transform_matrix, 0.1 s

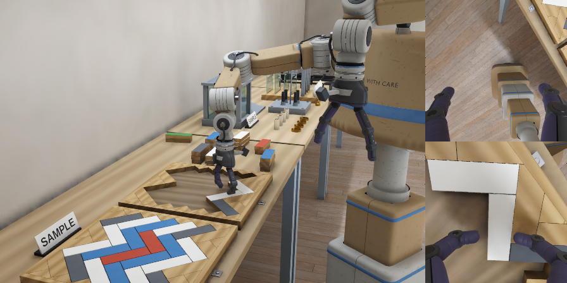R 409 -322 41, 0 0 -100, 16 99 0, 46, tips 0 -31 130, 0 32 131. L 442 167 330, 0 0 -100, 0 -100 0, 126, tips 0 75 146, 0 -74 147. Base. Camera 1218 794 638, -54 -79 -30, -82 57 -1
right matrix: -0.986 0.164 0.001 0.409 0.164 0.986 0.000 -0.322 -0.001 0.000 -1.000 0.041; gripper: 0.046; thumb: 0.000 -0.031 0.130; index: 0.000 0.032 0.131
left matrix: 1.000 -0.001 -0.002 0.442 -0.001 -1.000 0.000 0.167 -0.002 0.000 -1.000 0.330; gripper: 0.126; thumb: 0.000 0.075 0.146; index: 0.000 -0.074 0.147
base: 0.000 0.000 0.000

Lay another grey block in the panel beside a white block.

right matrix: -0.995 0.104 0.000 0.396 0.104 0.995 0.000 -0.355 0.000 0.000 -1.000 0.054; gripper: 0.045; thumb: 0.000 -0.032 0.130; index: 0.000 0.030 0.131
left matrix: 1.000 -0.001 -0.001 0.442 -0.001 -1.000 0.000 0.167 -0.001 0.000 -1.000 0.330
